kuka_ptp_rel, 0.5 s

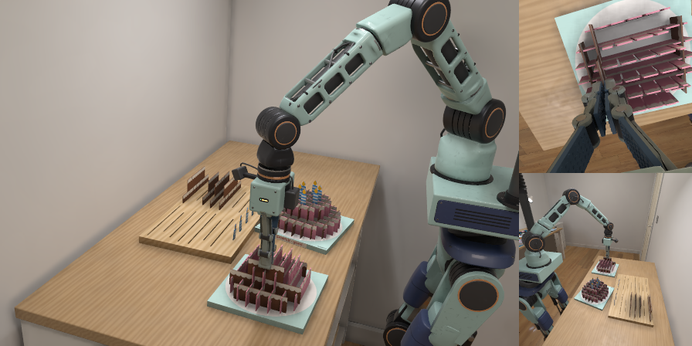R joints -53 44 -10 89 9 48 44, 418 399 115, 1 0 -100, -8 -100 0, 1. Torso joints 433. Base. Camera 212 1281 669, 24 -90 -37, -96 -28 6

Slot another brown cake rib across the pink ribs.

PTP_REL {A1 -0.06, A2 0.29, A3 -0.07, A4 0.05, A5 0.16, A6 -0.31, A7 0.40}
GRIP(16.4)
